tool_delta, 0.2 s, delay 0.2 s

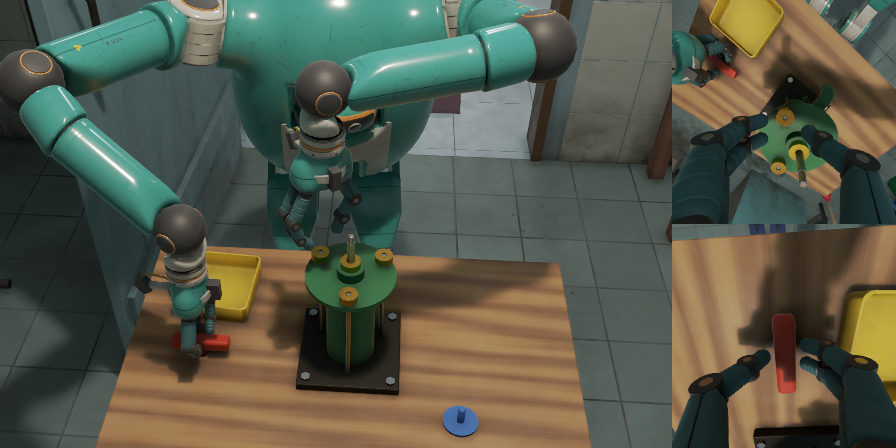R -223 1015 846, 0 100 0, 8 0 100, 31, tips 0 -23 144, 12 25 146, -12 25 146. L -27 808 875, -4 100 -2, 87 4 50, 36, tips 0 28 146, 12 -25 147, -12 -25 147. Base. Camera 1049, 0 67 74, 100 1 0

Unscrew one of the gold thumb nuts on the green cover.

R502500459500500502506t500496501i500502500m500502500 L504502541501501504499i500500500m500500500 B500500500
